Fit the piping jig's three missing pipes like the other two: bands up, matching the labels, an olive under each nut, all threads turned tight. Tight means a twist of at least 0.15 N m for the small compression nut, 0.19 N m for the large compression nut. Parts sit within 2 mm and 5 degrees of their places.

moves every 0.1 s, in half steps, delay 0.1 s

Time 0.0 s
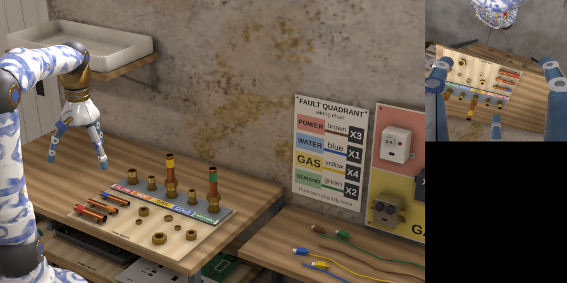C526 R420679603500600499431501573142t500418647i571541647m429541647e399606525

hold
B501503506
B504510520
B507519538
B509525550
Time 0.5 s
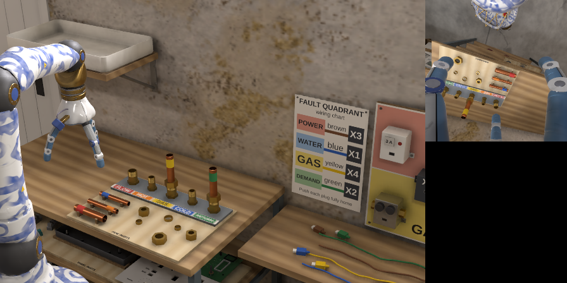C526 R415679607500600499428500570142t500418647i571541647m429541647e398606527

B509528555
B509526552
B507520540
B504511522
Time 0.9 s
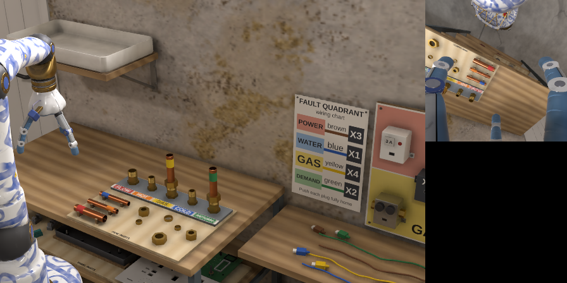C526 R394679621500600499418501558142t500418647i571541647m429541647e390606540

hold
hold
hold
hold
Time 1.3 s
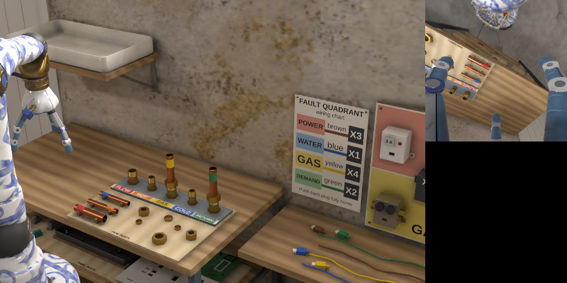C526 R391679623500600499417501556142t500418647i571541647m429541647e387606543

hold
R503500499500502500500
R511504505500518500500t500506500i495497500m505497500
R523514512500538500500t500512500i490494500m510494500
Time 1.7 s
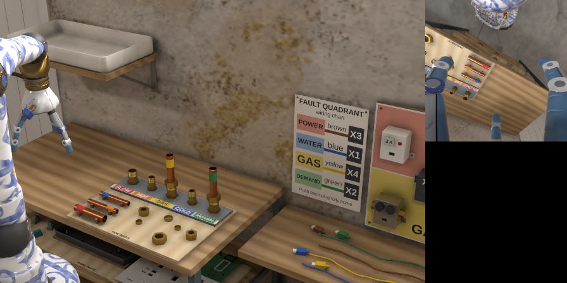C526 R391679623500600499418501558142t500418647i571541647m429541647e387606543

R539534520500564500500t500511500i490494500m510494500
R552556526502586501500t500509499i491495499m509495499
R557580526503594499500t500506500i491495500m509495500
R552596523501592498500t500505500i490495500m510495500
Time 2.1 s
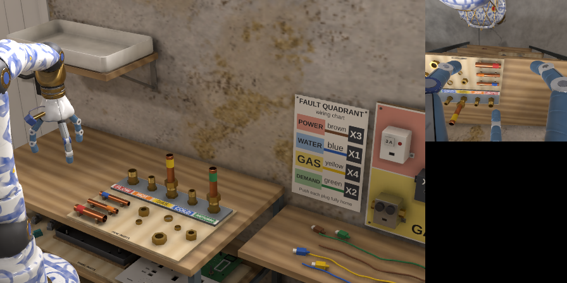C526 R400688627499600499459501591119t500432647i558533647m442533647e387607548

R542606519501586498500t500506500i490494500m510494500
R536612518503582499500t500507500i490494500m510494500
R529614514503578499500t500508500i490494500m510494500
R522610509503572499500t500508500i490494500m510494500
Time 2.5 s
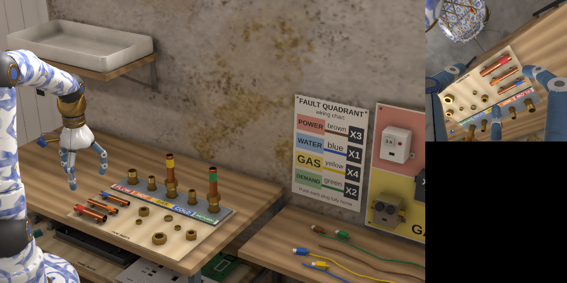C526 R409712631500600499522501597096t500440647i546527647m454527647e388610562

R516586505503554499500t500508500i490494500m510494500
R510556504503536499500t500508500i490494500m510494500e491516537
R504528500503518499500t500508500i489494500m511494500
R500508500t500510500i489494500m511494500
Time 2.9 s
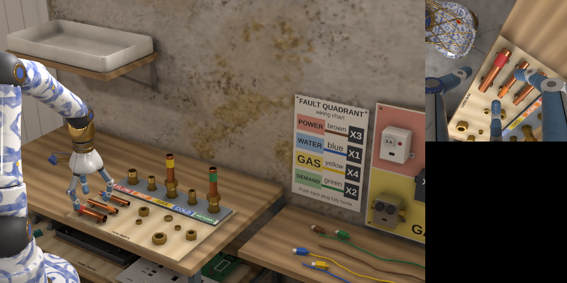C526 R412728633500600499556500583071t500450647i535520647m465520647e387614574

Rt500512500i495497500m505497500
R500500500500500500500t500512500i495497500m505497500
Rt500512500
R500504500t500503499i494497498m506497498
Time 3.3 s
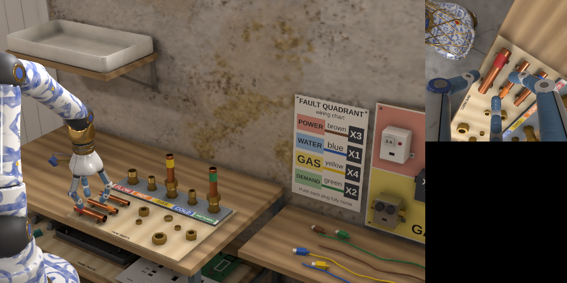C526 R412729633500600500557500582050t500464647i527515647m473515647e386615575

R498510499t500509497i486492495m514492495
R498522499t500504500i501500500m499500500
R498532499t500506499i496498499m504498499
R498536499t500500501i507504502m493504502
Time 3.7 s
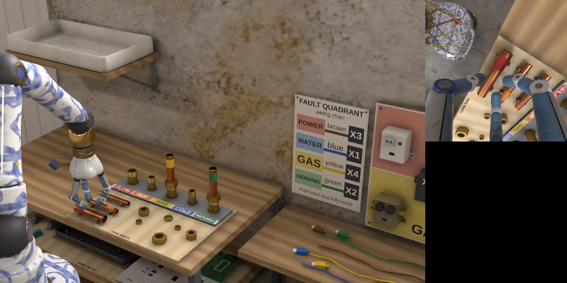C526 R412732632500600500557500582034t500472646i520511645m480511645e386616576

R500534500t500499501
R500524500500502500500
R501514498
R500506500500500500500
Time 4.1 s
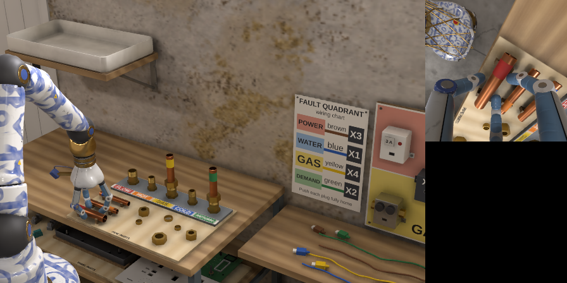C526 R412739632500600499557500582041t500471647i524514646m476514646e387618581

Rm498500501
Ri501500501
Rt500504500i499499501m501498501
Rt500505500i497498500m503497500
Rt500505500i496497500m504497500
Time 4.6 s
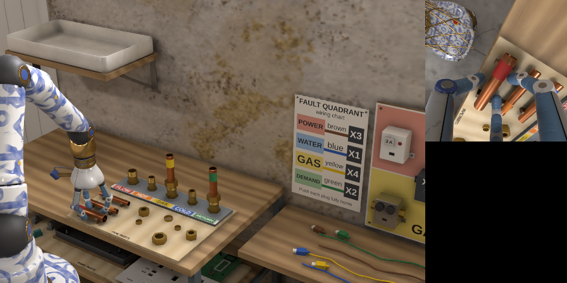C526 R412739632500600499557500582041t500472647i524514647m476515647e387618581

Rt500505500i496497500m504497500
Rt500505500i496497500m504497500
Rt500500499i496497500m504497500
Ri500500499m505497500
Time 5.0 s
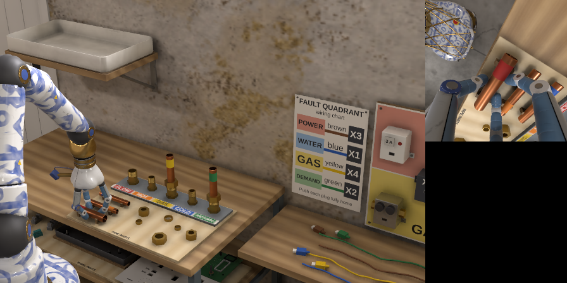C526 R412739632500600499557500582031t500477647i520512647m480512647e387618581

Rt500500499m505496499
Ri501500500m506496499
Rt500500501m506496499
Ri501500500
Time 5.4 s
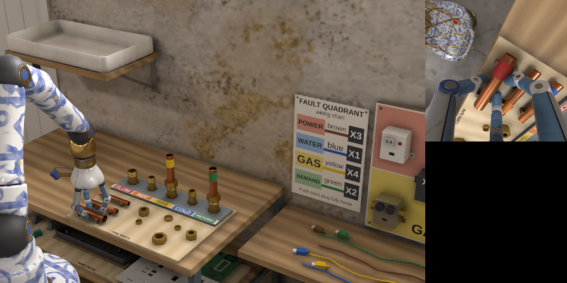C526 R412739632500600499557500582030t500475647i520512646m483511647e387618581

Rm506495499
Rt500500499m506494499
Rm506494499
Rm507494498
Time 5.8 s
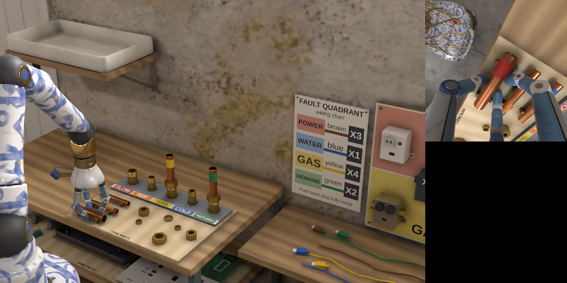C526 R412739633500600499557500582028t500475647i521512646m487510648e387618581

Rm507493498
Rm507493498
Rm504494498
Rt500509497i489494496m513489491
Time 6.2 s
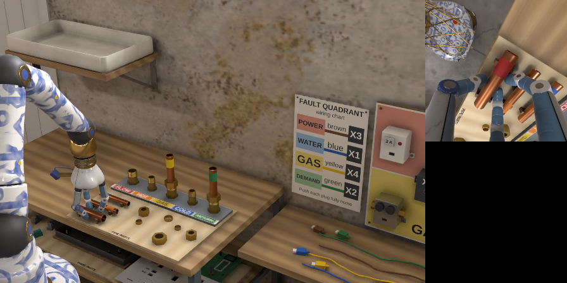C526 R412739633500600500557500582026t500474647i521512646m491509649e387618581

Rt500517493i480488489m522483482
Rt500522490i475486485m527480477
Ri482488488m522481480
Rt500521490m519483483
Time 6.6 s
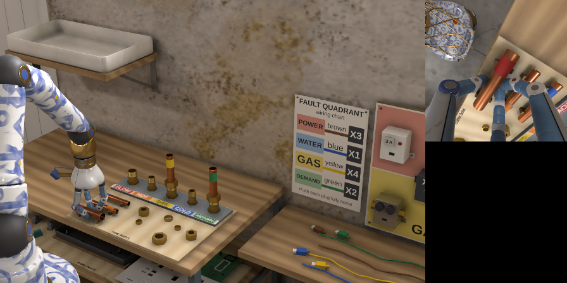C526 R412739633500600499557500582013t500477646i510508642m500507644e387618581

Rm518483483
hold
R499496497
R499488497
R501476503503502499500
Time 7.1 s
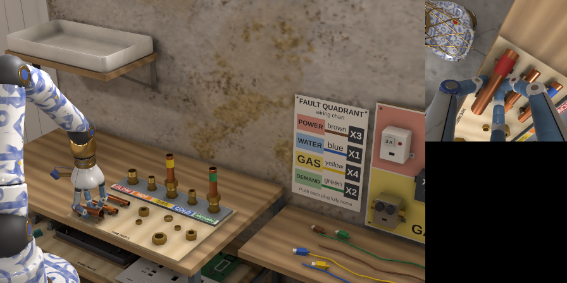C526 R412739633500600500557500582012t500477646i510508642m500507644e387618581

R507466516512510496500
R515462533524518491500
R522464549536528487500
R525470558545536488500
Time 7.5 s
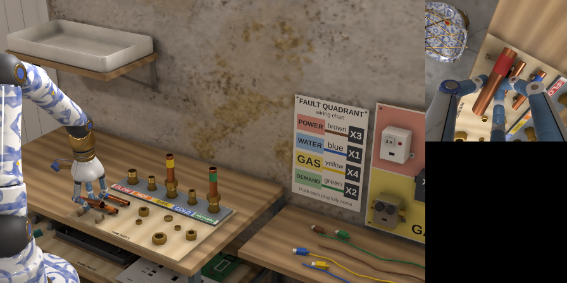C526 R414733636504600509563491577012t500477646i511507642m501506644e386615576

R527472562549538490500
R531472560550536491500
R531474557553536495500
R532476555553536498500
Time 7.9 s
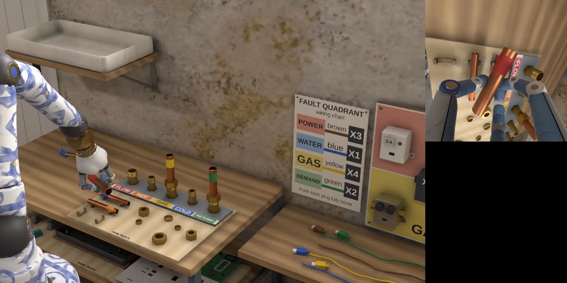C526 R420727650518590539579463549012t500477646i511507642m501506644e384614572

R534478552554534501500
R533480546556532502500
R530482542558530505500
R527482540559528508500
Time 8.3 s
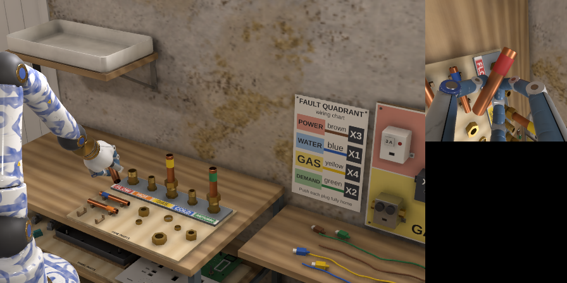C526 R428721663532570564587451510012t500477646i511507642m501506644e389614574

R526484537558524513500
R525486532560520514500
R522490525562518515500
R520492522560516516500
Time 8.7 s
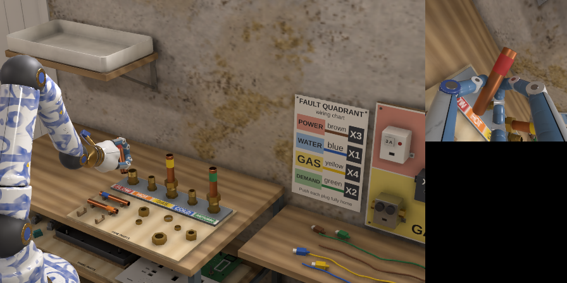C526 R434717671542541581589462474012t500477646i511507642m501506644e397620583

R517494518559512518500
R515496514558508517500i484490490m516483484e525560562
R511500509544506513500e519552549
R504500505530504509500e515538533
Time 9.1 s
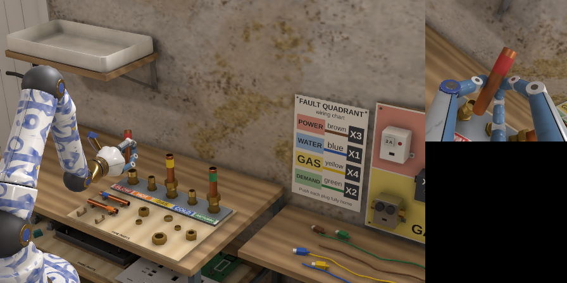C526 R438714676547510588588490454012t500477646i511507642m501506644e403631595

hold
R503500499504500500500
R500500500503500499500
R500500500
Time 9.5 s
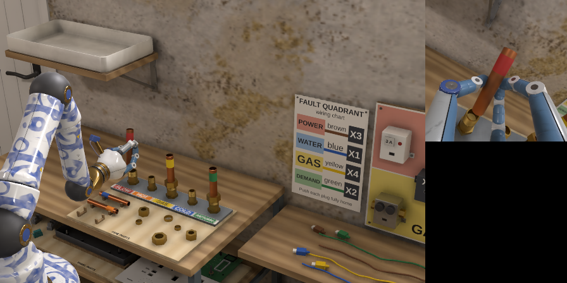C526 R439714676548501588588500452012t500477646i511507642m501506644e405635599

hold
hold
R500504500503500499500
R500508500507500497500
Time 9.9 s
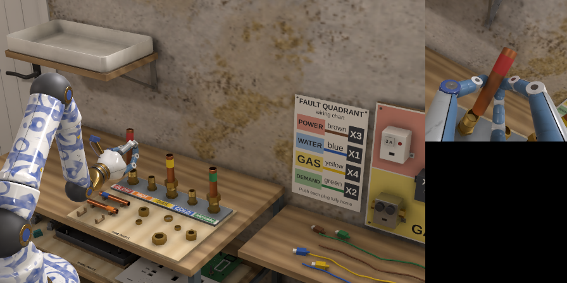C526 R439714676548500588588500452012t500477646i511507642m501506644e405636599

R502512501510500495500
R502516501515500495500
R502520501518500494500
R500520500516500493500
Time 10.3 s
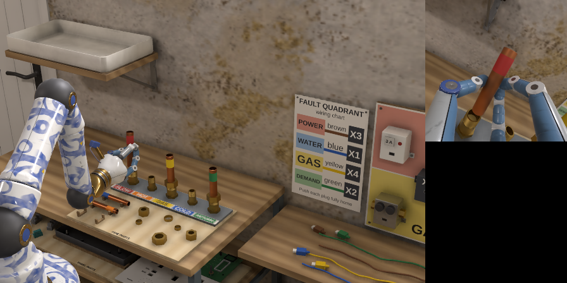C526 R439716677548492587588501452012t500477646i511507642m501506644e406642604

R500516500510500495500
R500514500507500497500
R500512500
R500514500
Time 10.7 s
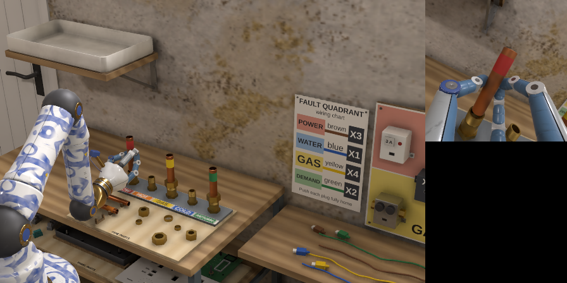C526 R439720677548483586588502452012t500477646i511507642m501506644e407650609

R499516497
R501518498
R500520500
R502504504500500500500
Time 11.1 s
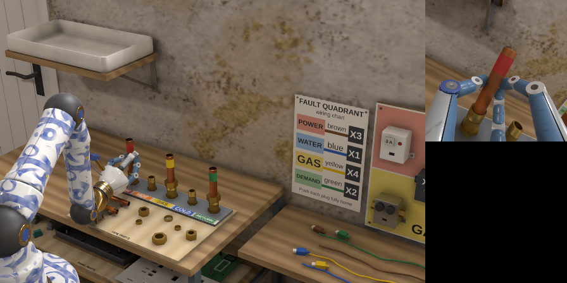C526 R439721676548481586588503452012t500477646i511507642m501506644e408653611

hold
hold
Rm515482484
hold
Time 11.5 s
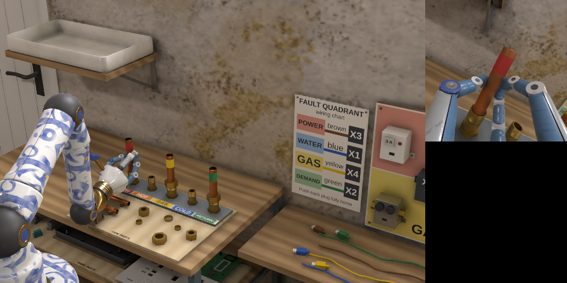C526 R439721676548480586588503452012t500477646i511507642m501506644e408653610

R502504504500500500500
R499498506
R496494507i485490490m514482484
R492488505t500521489m514482485
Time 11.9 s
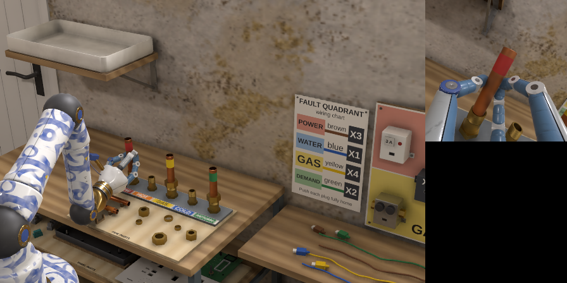C526 R438721676547480586588503452012t500477646i511507642m501506644e408653610

R490486501i487490490m512482485
Ri486491490m513482485
Ri487491490m512483485
Rm512483486
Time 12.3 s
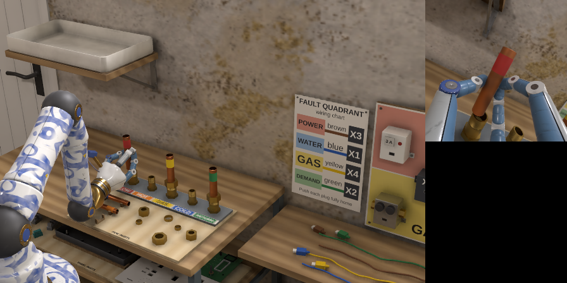C526 R437719677548480586588503452011t500477646i511506641m501505643e407651610

hold
R501496498i486491492
R503492499t500522489m513484487
R504488498
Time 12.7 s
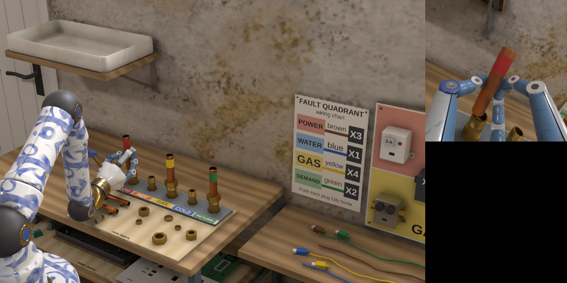C526 R437718677547480586588503452011t500477646i511506641m501505643e407651609

R508482495i485491491
R508482495
R505486496m514483487
R503492499i486491491
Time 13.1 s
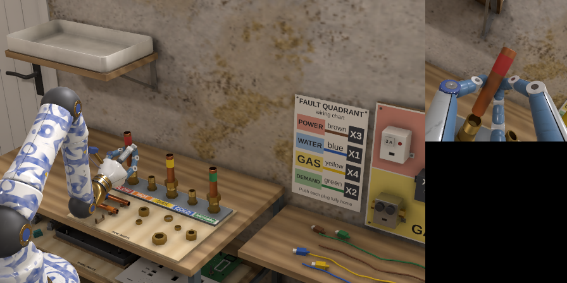C526 R438715677547480586588503452011t500477646i511506641m500505643e407648608

Rt501522489i484491491
hold
R501500498
hold
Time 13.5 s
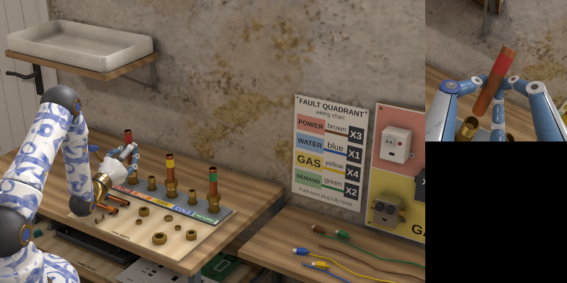C526 R439714677547480586588503452011t500477646i511506641m501505644e407647607

R500502500
R500508500
R500514500501500503500
R502520501
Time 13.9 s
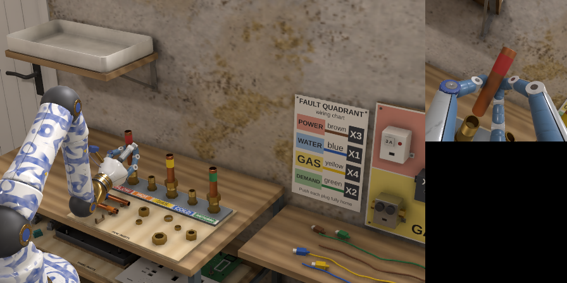C526 R439715676547480586588503452011t500477646i511506642m500505644e407647607

R502522501501500503500
R502520501
R501516498
R501514498t501522489m515483485
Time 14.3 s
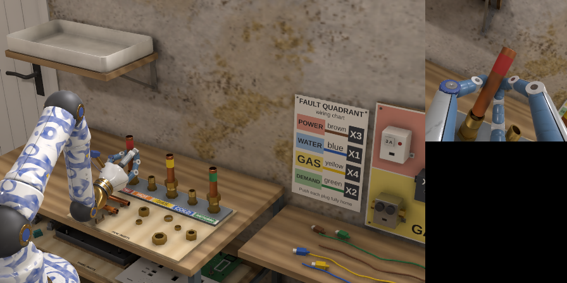C526 R439719677548481586588505452011t500477646i511506642m500505644e408651609

R500516500
R502518501
R503526502
R504504505499500502500
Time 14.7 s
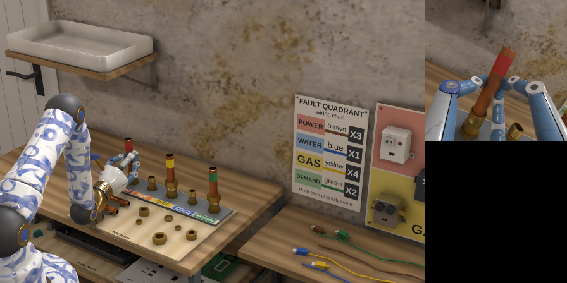C526 R438720676548479585588505452011t500477646i511506642m501505644e409654611

hold
hold
hold
hold
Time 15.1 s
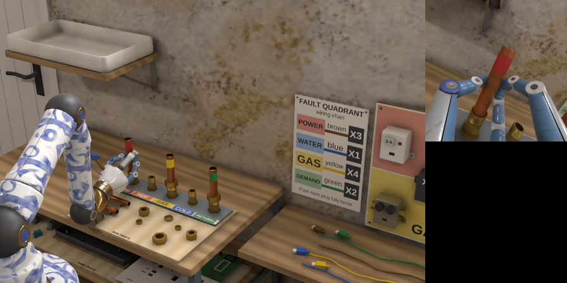C526 R439721677548480585588505452012t500477646i511506642m501505644e409653610

R501500503
R497494505
R492488505i485491490m514483485
R490486501i486491490m513483485
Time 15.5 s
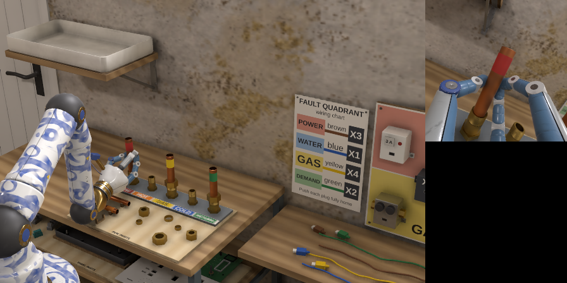C526 R439720677548480585588505452011t500477646i511506642m501505644e409653610

R494492499
Rm512483486
Ri487491490m511483486
hold
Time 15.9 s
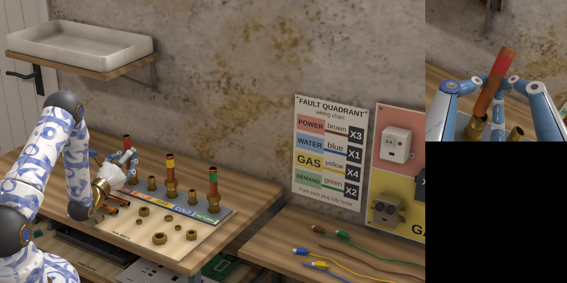C526 R437719677548480585588505452011t500477646i511506641m501505643e408651609

Ri487491491
R503496499i486491491m512484487
R504490498
R507484497m513484487
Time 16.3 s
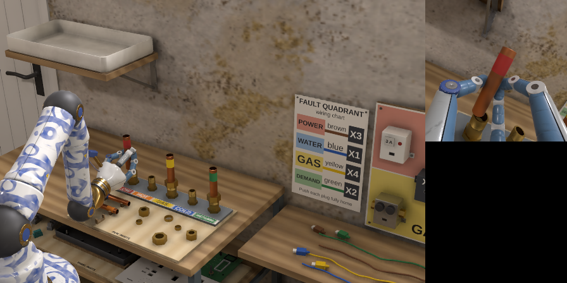C526 R437718677548480585588505452011t500477646i511506641m501505643e408651609

R508482498i485491491
R508484498i486491491m512484487
R506486499i485491491m513484487
hold
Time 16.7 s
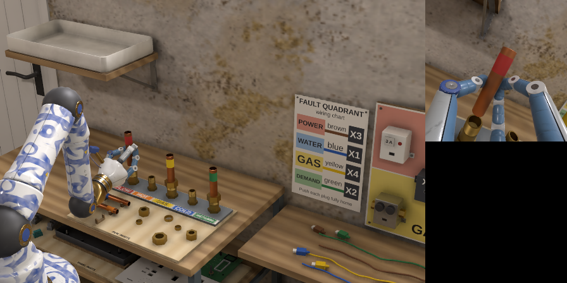C526 R439715677548480586588505452011t500477646i511506641m501505643e408648607

hold
R500500500
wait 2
R500504500
R500510500
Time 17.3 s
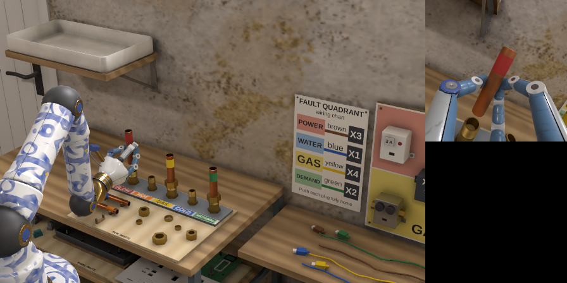C526 R439714677548480585588505452011t500477646i511506641m500505643e408647607

R502518501497500501500
R502522501
R501520498497500501500
R500518500
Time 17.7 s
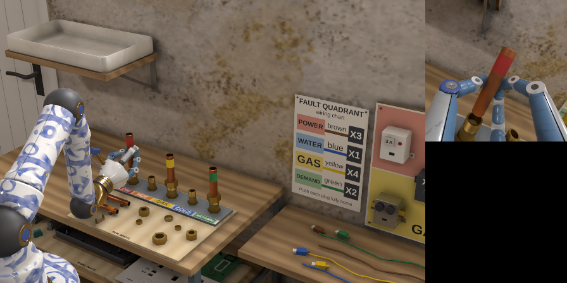C526 R439717677548481586588505452011t500477646i511506641m500505643e409649608

R500514500
R500514500
R500516500
R500518500
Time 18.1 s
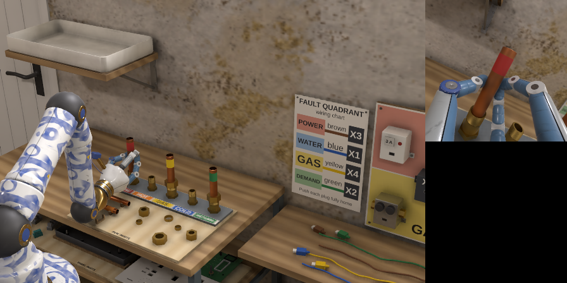C526 R439721677548482586588505452011t500477646i511506641m500505643e409652610

R500522500
R501504506500500500500
hold
Rt501522488i484491491m514484488
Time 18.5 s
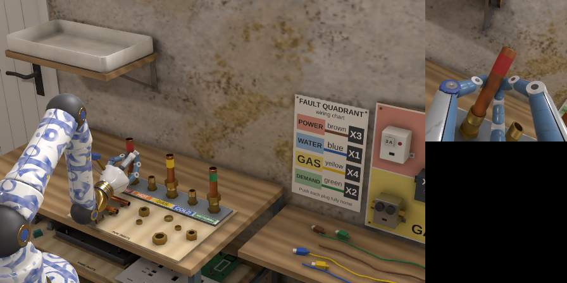C526 R439721677548480585588505452011t500477646i511506641m500505643e409653610

hold
hold
R502502504
R498494503t501521490m515483485
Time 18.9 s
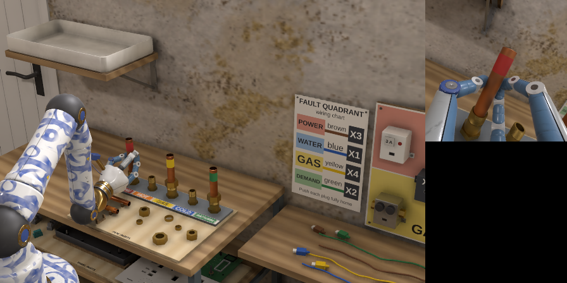C526 R439721677548480586588505452011t500478645i511507642m500506644e409654610

R493488503i485490490m514483485
R490486501t500520490m517484482
R493490500t500509496i486494491m519489483
Rt500508496m518489484
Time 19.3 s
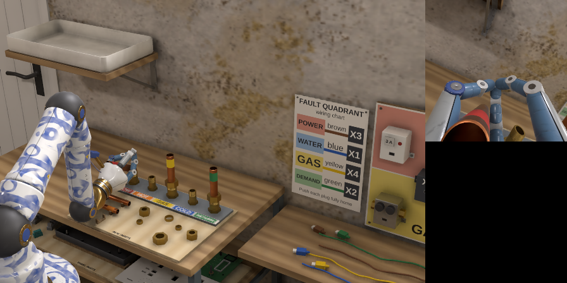C526 R438719678548480586588505452000t500489641i509502640m500499643e409652609

Ri487495491
Rt500508495m517489484
Rt500506496i489496493m515490486
R501498498
R503494499t500509495i487496492m518489484
